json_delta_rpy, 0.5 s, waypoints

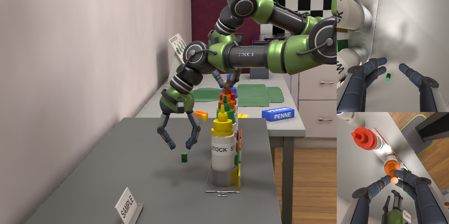R 446 -103 219, -6 4 -100, -82 57 7, 5, tips 0 -12 144, 12 10 146, -12 10 146. L 561 39 83, -5 -1 -100, 99 16 -5, 26, tips 0 22 146, 12 -21 147, -12 -21 147. Base. Camera 394 1327 483, 15 -96 -23, -99 -14 -3

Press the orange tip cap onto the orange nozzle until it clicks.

{"right": {"position": {"x": -0.2, "y": 0.2, "z": -24.5}, "rotation": {"roll": 0.0, "pitch": 0.0, "yaw": -0.1}, "grip": 0.00, "thumb": {"thumb_x": 0.0, "thumb_y": 19.1, "thumb_z": -10.0}, "index": {"index_x": 0.0, "index_y": -17.0, "index_z": -8.0}, "middle": {"middle_x": 0.0, "middle_y": -18.0, "middle_z": -9.0}}, "left": {"position": {"x": -0.1, "y": 0.1, "z": 0.0}, "rotation": {"roll": 0.1, "pitch": 0.0, "yaw": 0.0}, "grip": 0.21, "thumb": {"thumb_x": 0.0, "thumb_y": 0.3, "thumb_z": 0.1}, "index": {"index_x": 0.0, "index_y": -0.5, "index_z": 0.6}, "middle": {"middle_x": 0.0, "middle_y": 0.1, "middle_z": 0.1}}, "base": {"forward": -0.1, "left": 0.2, "turn_left": 0.0}}
